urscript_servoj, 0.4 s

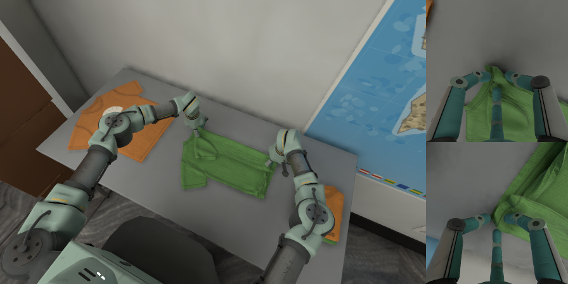R joints 84 20 -95 50 -121 83 98, 701 -204 28, 22 0 -97, 0 100 0, 28, tips 0 -22 146, 19 11 145, -19 11 146. L joints 85 20 -98 53 -119 81 -17, 697 186 27, 23 0 -97, 85 -49 20, 29, tips 0 25 146, 18 -10 146, -19 -11 146. Torso joints 260. Base. Camera 160 -128 888, 49 21 -85, 43 -90 3
servoj([1.4649, 0.3575, -1.6520, 0.8805, -2.1089, 1.4443, 1.7123]) # right
rq_move(204) # right
set_thumb([0.000, -0.022, 0.146]) # right
set_index([0.019, 0.011, 0.145]) # right
set_middle([-0.019, 0.011, 0.146]) # right
servoj([1.4851, 0.3416, -1.7088, 0.9212, -2.0777, 1.4134, -0.2992]) # left
rq_move(202) # left
set_thumb([0.000, 0.025, 0.146]) # left
set_index([0.018, -0.010, 0.146]) # left
set_middle([-0.019, -0.011, 0.146]) # left
set_torso([0.260])
set_base([0.000, 0.000, 0.0000])

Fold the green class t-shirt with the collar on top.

servoj([1.4616, 0.3595, -1.6388, 0.8788, -2.1288, 1.3940, 1.7381]) # right
rq_move(175) # right
set_thumb([0.000, -0.030, 0.146]) # right
set_index([0.026, 0.015, 0.146]) # right
set_middle([-0.027, 0.016, 0.147]) # right
servoj([1.4831, 0.3422, -1.6994, 0.9205, -2.1019, 1.3658, -0.2709]) # left
rq_move(174) # left
set_thumb([0.000, 0.031, 0.146]) # left
set_index([0.026, -0.016, 0.146]) # left
set_middle([-0.027, -0.016, 0.147]) # left
set_base([0.000, 0.000, -0.0002])
